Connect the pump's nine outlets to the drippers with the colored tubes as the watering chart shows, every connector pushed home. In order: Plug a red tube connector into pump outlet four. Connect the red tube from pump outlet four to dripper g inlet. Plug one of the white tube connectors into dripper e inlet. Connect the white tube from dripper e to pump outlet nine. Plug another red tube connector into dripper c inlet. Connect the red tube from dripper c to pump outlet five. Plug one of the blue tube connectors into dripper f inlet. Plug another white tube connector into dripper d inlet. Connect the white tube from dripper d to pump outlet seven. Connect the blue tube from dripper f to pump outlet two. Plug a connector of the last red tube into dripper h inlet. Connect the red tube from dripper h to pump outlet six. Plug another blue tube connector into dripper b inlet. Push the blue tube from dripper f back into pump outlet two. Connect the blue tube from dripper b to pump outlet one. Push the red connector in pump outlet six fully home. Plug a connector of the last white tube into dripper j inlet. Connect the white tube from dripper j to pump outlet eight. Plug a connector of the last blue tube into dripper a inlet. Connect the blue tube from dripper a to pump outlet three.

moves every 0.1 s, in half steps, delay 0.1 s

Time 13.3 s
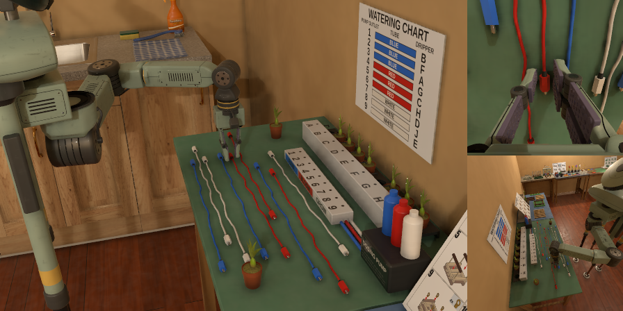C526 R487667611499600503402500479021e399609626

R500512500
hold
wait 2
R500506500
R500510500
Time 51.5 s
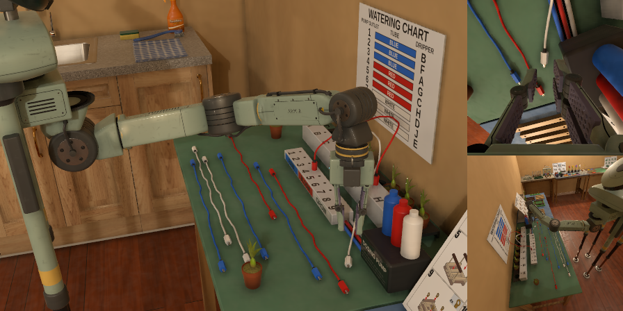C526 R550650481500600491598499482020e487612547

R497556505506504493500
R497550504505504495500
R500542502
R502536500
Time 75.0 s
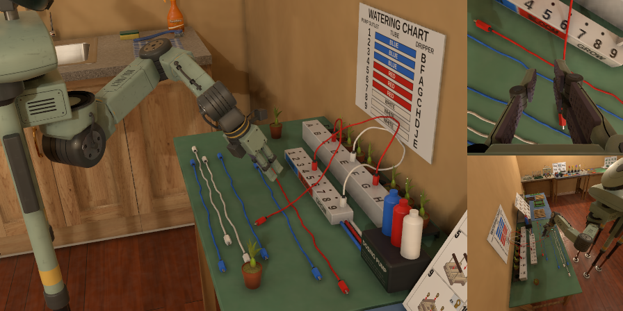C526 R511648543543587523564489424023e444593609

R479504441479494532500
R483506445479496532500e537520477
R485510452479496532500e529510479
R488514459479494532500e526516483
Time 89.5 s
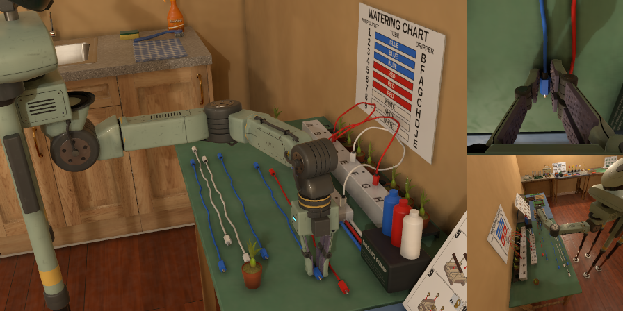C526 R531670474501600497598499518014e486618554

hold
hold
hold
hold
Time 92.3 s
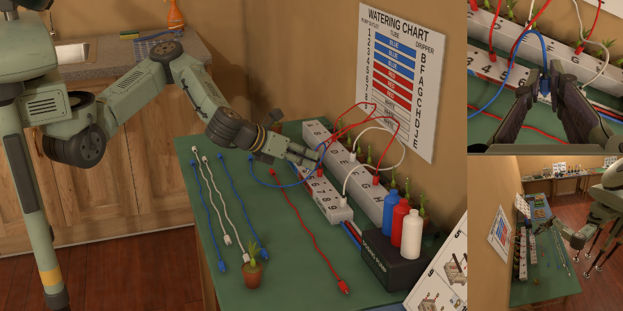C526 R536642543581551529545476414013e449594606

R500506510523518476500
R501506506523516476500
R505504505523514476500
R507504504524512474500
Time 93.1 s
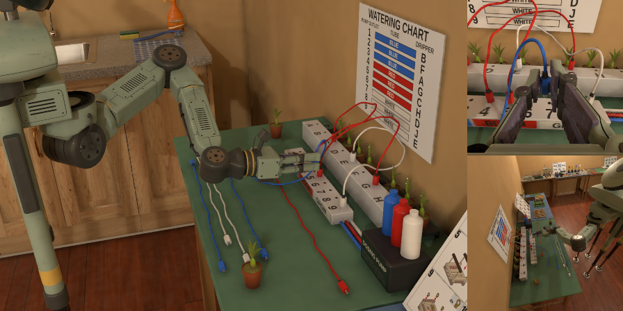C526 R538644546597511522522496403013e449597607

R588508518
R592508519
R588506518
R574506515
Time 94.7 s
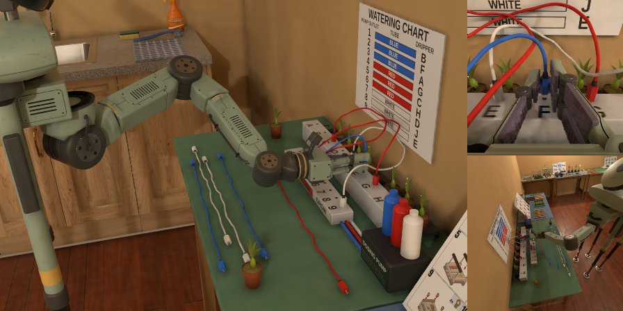C526 R570650552598506521521500402013e459604600

R500522500
R500526500
R502532500
R502530500
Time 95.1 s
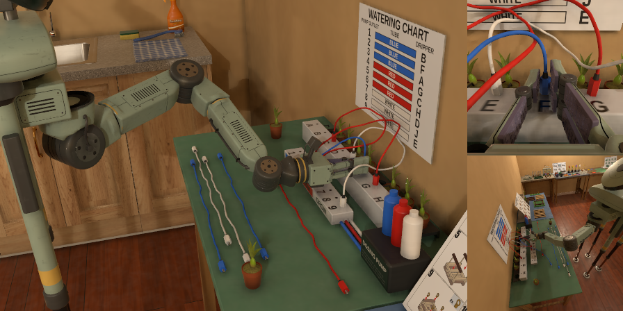C526 R570653552598504521521500402013e460607600

hold
hold
R502510500
R502496500
R502494500
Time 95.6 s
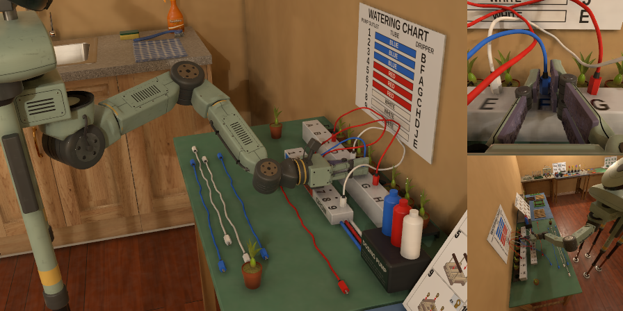C526 R570653552598504521522500402013e460607600

hold
hold
R500498500500500498514
R500500500500502498511
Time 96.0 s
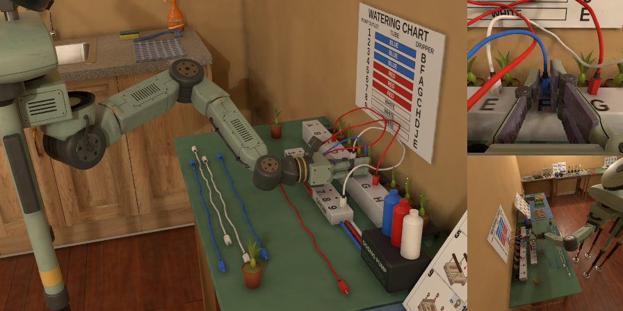C526 R570653552597507521521500402013e459606601

hold
R496502501
R480494496
R459486492
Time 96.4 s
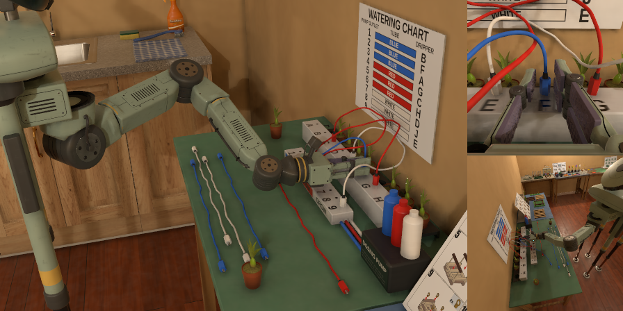C526 R570652552598506520520500402024e459606601

R437488487e481480512
R424492484
R408494481
R398494479
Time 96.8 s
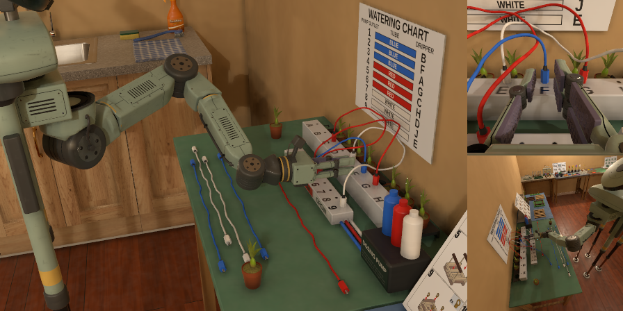C526 R558650550598506520520500402024e455603604

R412494482498506500500e472486519
R436494485494514499500
R459492492490526498500
R478492496490534498500
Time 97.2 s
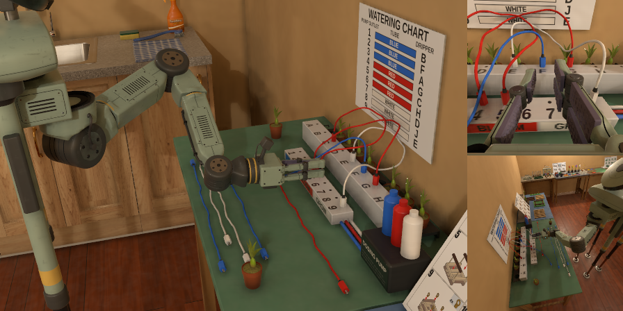C526 R539649546599506515515498401024e448600609

R486490497490538500500
R484488497491538502500
R482484500495540503500
R479480502497540504500
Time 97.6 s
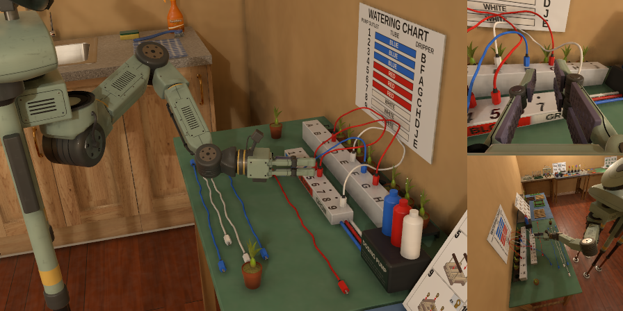C526 R535646545599506489490490401024e432596616

R476478505502540509500
R472472509508538512500
R464466515514534513500
R458462518518532514500
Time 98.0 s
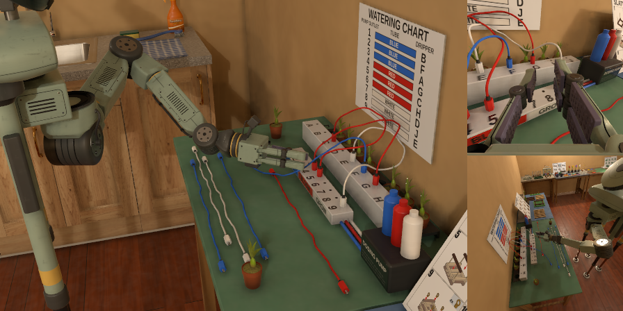C526 R531642545593511465466490407024e413592621

R451456523523528515500
R445454528527524516500
R436450532529522518500
R431450537527522518500
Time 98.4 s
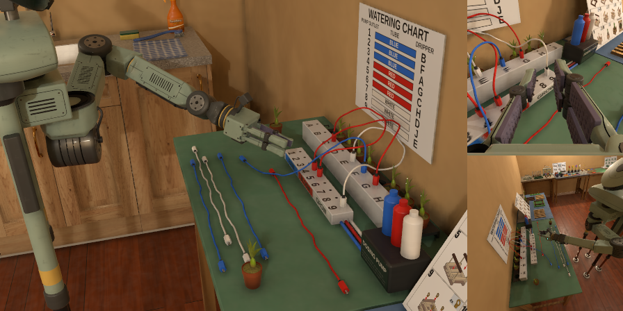C526 R521633549581527448447498415024e393590622

R422450543529522518500
R415452546527522518500
R412458553527522520500
R411466557524524521500
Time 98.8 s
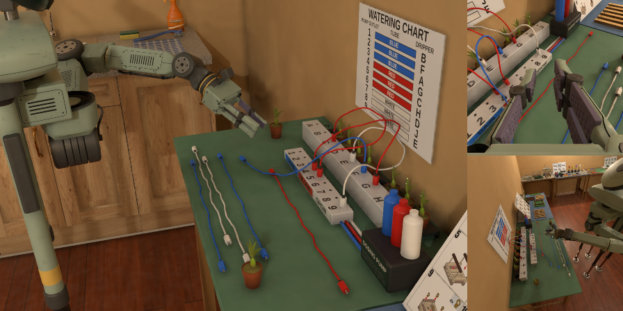C526 R503622558566551445433508426024e376592620

R411476566524524521500
R415486568524524521500
R419498577524524523500
R424508581524524523500e486484489
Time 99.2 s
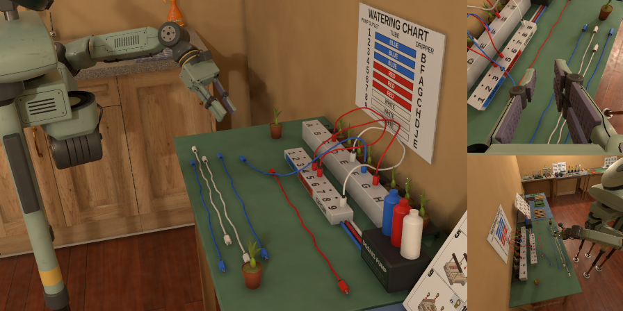C526 R484616572549569447421509440024e366593617

R432518582526522522500e492482490
R440526584528522522500e498478491
R448536587529520520500e503482495
R455544591531518520500e505486497
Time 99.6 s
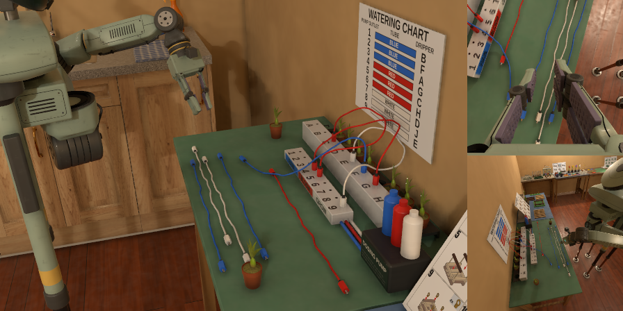C526 R470619587531583453412507453024e364590615

R463552591533518519500e509486498
R469558592533516517500e511486498
R477564591536514515500
R484566591536512515500
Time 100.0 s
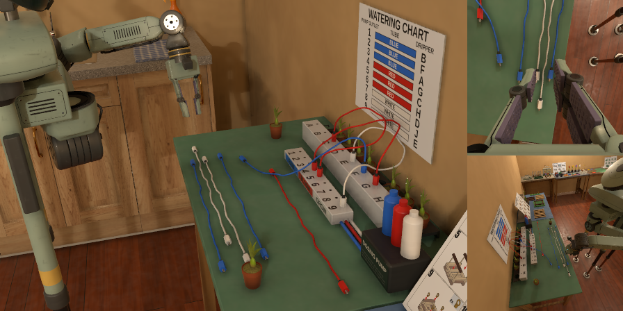C526 R460631608512595472405503468024e364588615

R491568584536512513500
R495566576535510509500
R499562565533508509500e513508509
R502556549529506508500e515528515
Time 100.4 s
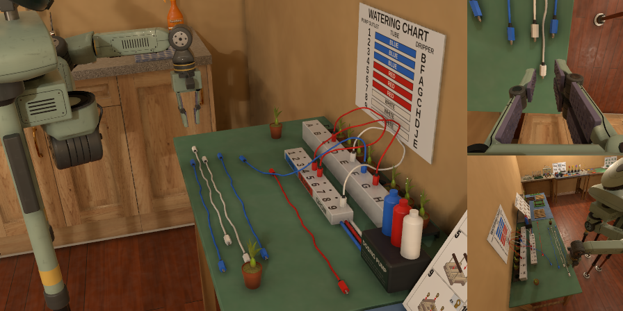C526 R458645626502600496403501476024e367588616

R505534526518502504500e508526512
R502512511e501512504
R500500502e500500500
Re500500500
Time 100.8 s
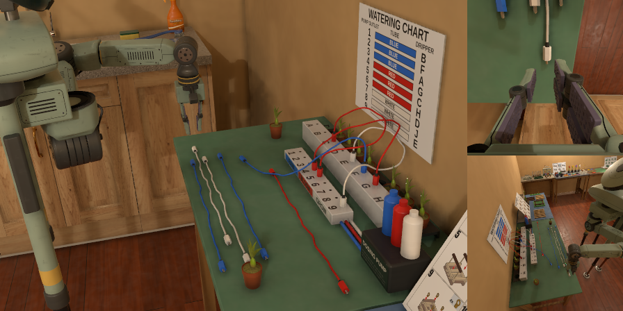C526 R458653633498600509402500479024e369592618

hold
hold
R500522490496502499497
R502546480492502498500
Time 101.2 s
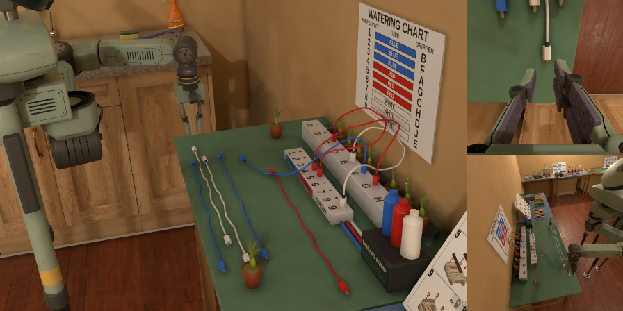C526 R458653633498600510402500479024e369592618

R503554476492500498500
R502548480492500498500
R500540488
R499536496
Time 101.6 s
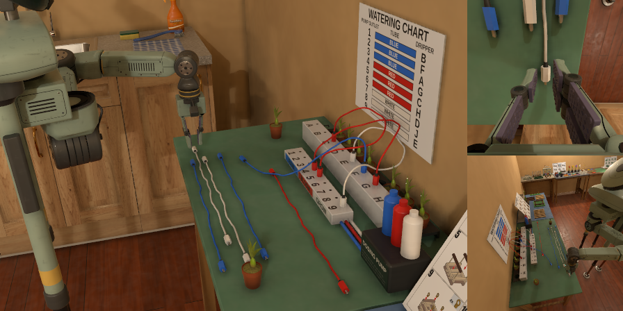C526 R458663629499600504402500479021e369598619

R500530498
R500524500
R500514500
R500506500
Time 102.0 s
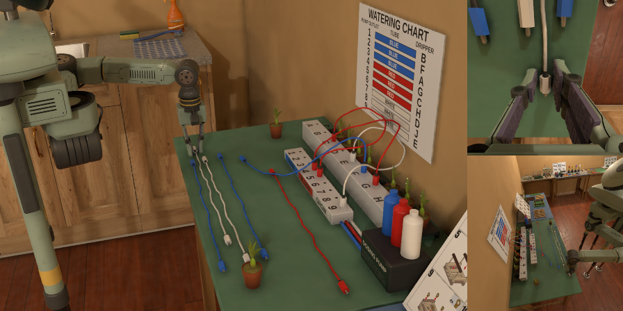C526 R458670628499600504402500480021e369601620

R500506500500500500479
hold
hold
hold
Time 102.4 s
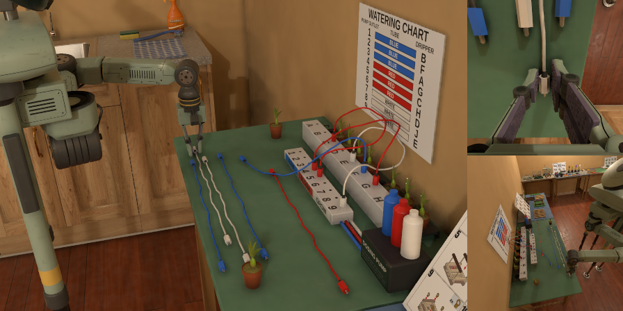C526 R458670628499600503402500480014e369601620

hold
hold
hold
hold
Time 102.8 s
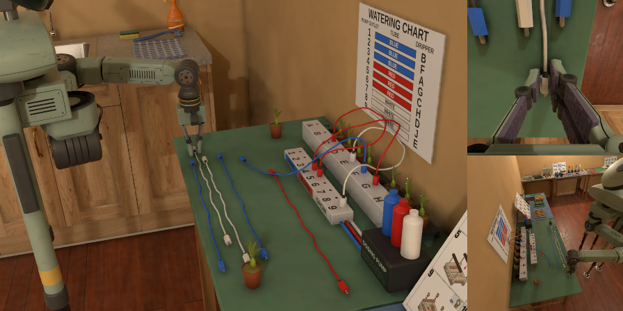C526 R458670628499600503402500480013e369601620

hold
hold
R498486498493500496500
R493464494485498493500
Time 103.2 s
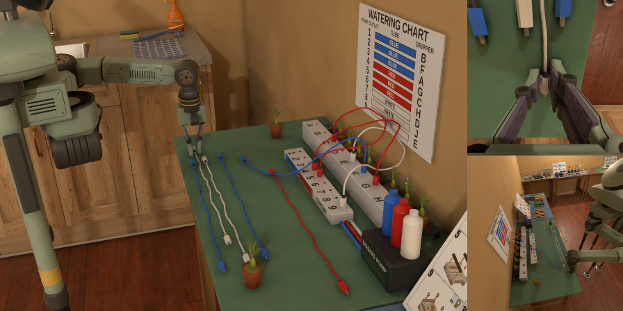C526 R458669628499600503402500480013e369601620

R482442488480496490500
R473430480476496489500
R469420471472494486500
R467414463468494485500
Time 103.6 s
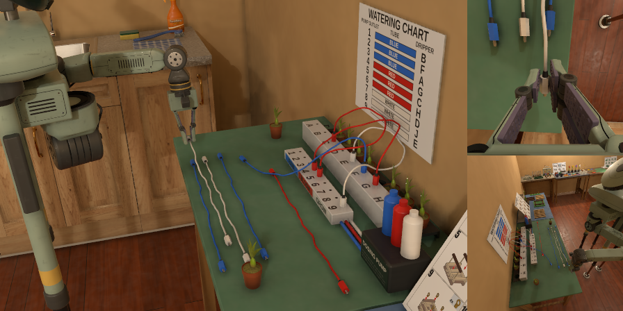C526 R454656625508599488403505477013e362601617

R468406457466492485500
R473406452466490485500
R481410445466488487500
R490410439466486487500
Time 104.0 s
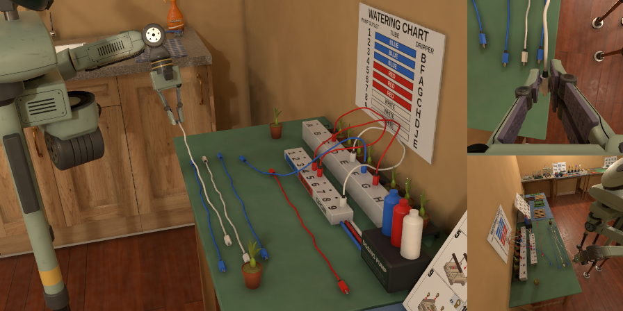C526 R448639616519593469405509470013e351602612

R503412435466484485500
R516416432468484485500e484496489
R532424431470480486500e491492492
R548436432472478486500e496496497
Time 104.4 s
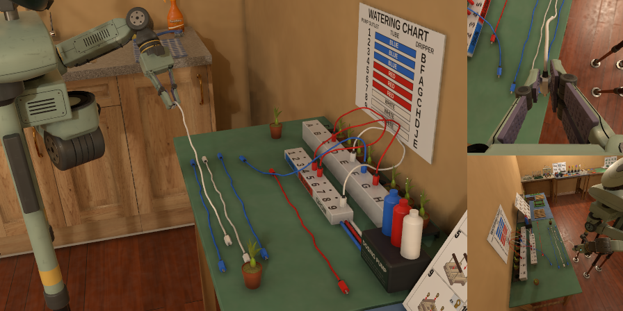C526 R449620603533581452411511457013e347602609

R564452435472476486500e507496504
R578464438474474487500e511494506
R590480447477472485500e516496509
R596494458478470485500
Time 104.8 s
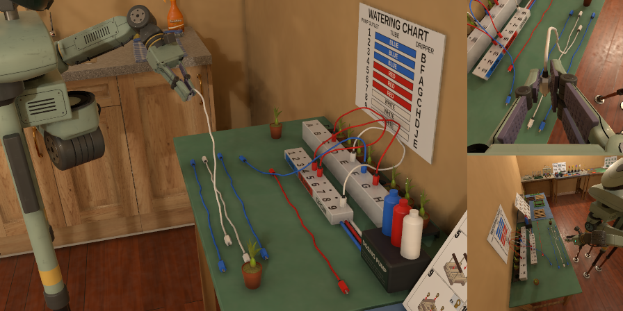C526 R464609588552566445422509438013e348599609

R601510467480468486500
R602524478483468484500
R600534488483470482500
R599544496483470482500e533494517
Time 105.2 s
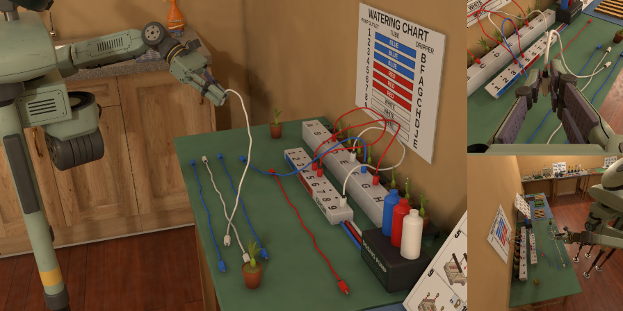C526 R486612582569552450439506421013e354598613

R595554503483468482500
R590558510484470480500
R584562517484470478500
R581568523486470479500
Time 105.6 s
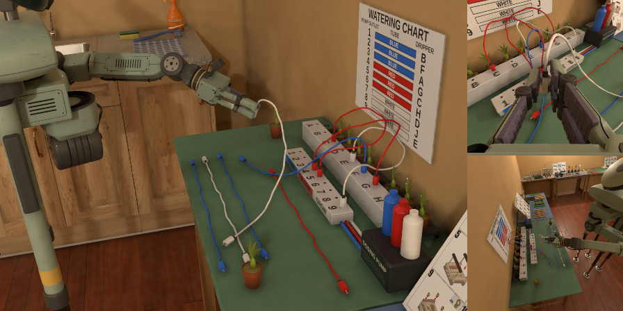C526 R506623583585536461457502410013e363598617

R574570527486472477500
R569570530489474475500
R567570532491476474500
R570566528495476474500
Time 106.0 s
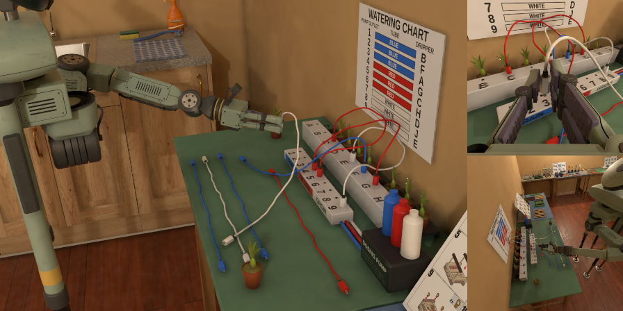C526 R522637589596516476476499403013e376602623

R582546508497484483500
R596524491
R599512483
R597508483
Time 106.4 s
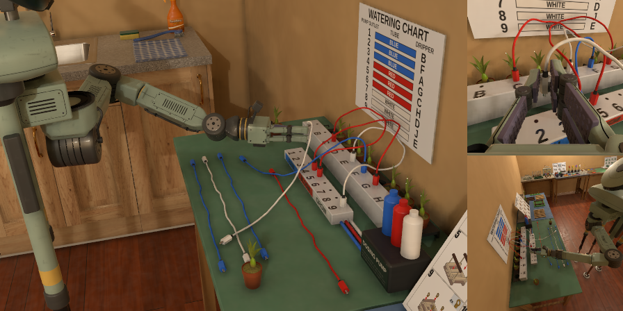C526 R541646590599506484484499401013e396612626

R587508485
R577506485
R562506488
R547504491
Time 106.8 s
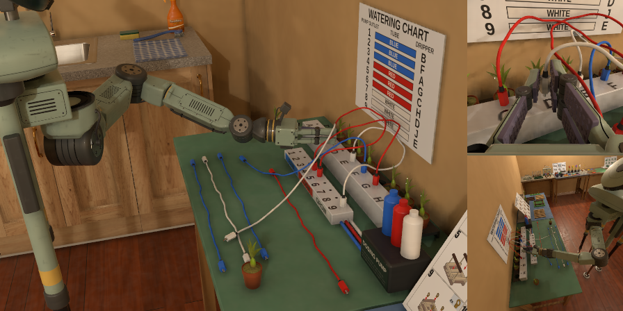C526 R558647588599506484484499401013e415613625

R528504493
hold
hold
hold
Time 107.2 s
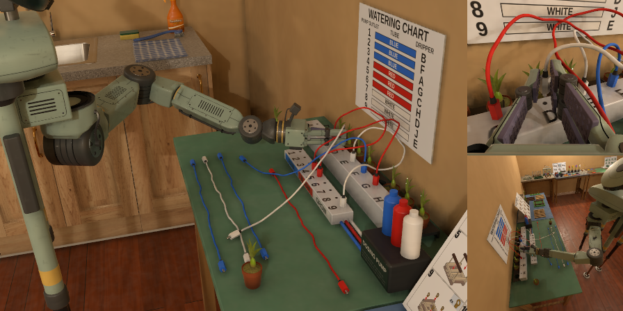C526 R563647587599506484484500401013e422614623

R500508500
R500516500
R500518500
R500518500
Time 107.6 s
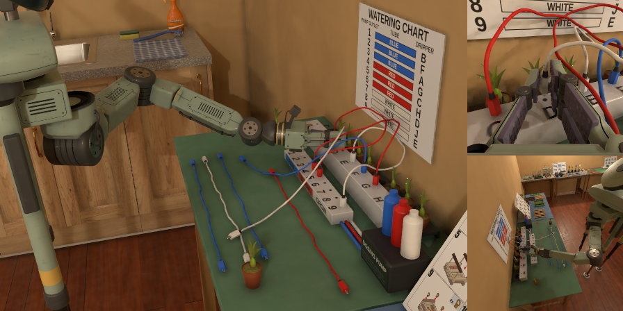C526 R563649587599506484484499401013e422615623

R500518500
R500520500
R500526500
R500530500
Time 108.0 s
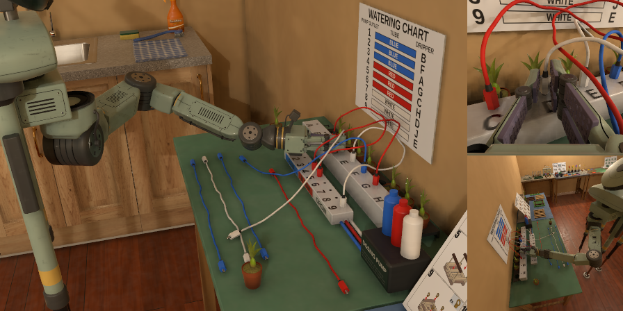C526 R563652587599505484484500401013e422619623

R502528500
R502522500501500504500
hold
hold
